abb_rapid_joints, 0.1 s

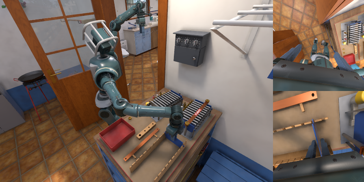R joints 68 75 -66 59 -96 89 38, 426 -630 983, 0 0 -100, 82 57 0, 17. L joints 160 9 -135 55 -23 115 -148, 396 131 1448, 0 0 -100, 0 -100 0, 110. Torso joints 451. Base. Camera 193 -1086 1683, 7 82 -57, 99 -14 -9
T_ROB_R: MoveAbsJ [67.5,74.9,-65.5,59.4,-96.4,89.3,38.4], vmax, fine, tool0;
T_ROB_R: g_MoveTo 17.0;
T_ROB_L: MoveAbsJ [160.1,9.2,-134.8,54.9,-22.6,115.1,-147.8], vmax, fine, tool0;
T_ROB_L: g_MoveTo 110.0;
Set_torso [451.3];
Set_base [0.0,0.0,0.0];

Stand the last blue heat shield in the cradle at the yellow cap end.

T_ROB_R: g_MoveTo 0.0;
Set_base [-0.2,0.0,0.0];
